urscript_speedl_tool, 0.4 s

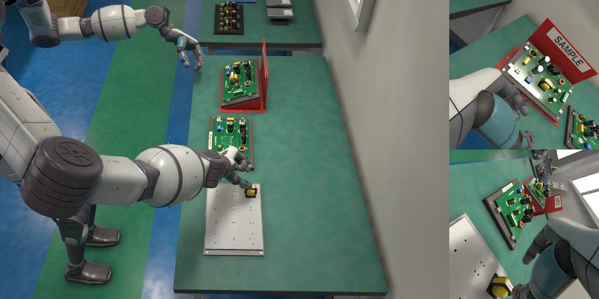R 77 1037 861, 61 79 5, -2 -5 100, 25, tips 21 27 153, 22 89 155, 9 54 93. L -125 1021 1445, 24 41 -88, -79 -44 -42, 30, tips 22 -33 153, 30 -83 154, 6 -83 154. Base. Camera 1122, 1 73 69, 100 -1 0

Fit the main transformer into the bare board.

speedl(in_tool([0.021, -0.040, 0.059, 0.05, 0.05, 0.04]), a=5) # right
rq_move(201) # right
set_thumb([0.000, 0.000, 0.000]) # right
set_index([0.000, 0.000, 0.000]) # right
set_middle([0.000, 0.000, 0.000]) # right
speedl(in_tool([0.000, 0.000, 0.000, 0.00, 0.00, 0.00]), a=5) # left
rq_move(190) # left
set_thumb([0.000, 0.000, 0.000]) # left
set_index([0.000, 0.000, 0.000]) # left
set_middle([0.000, 0.000, 0.000]) # left
set_base([0.000, 0.000, 0.000])
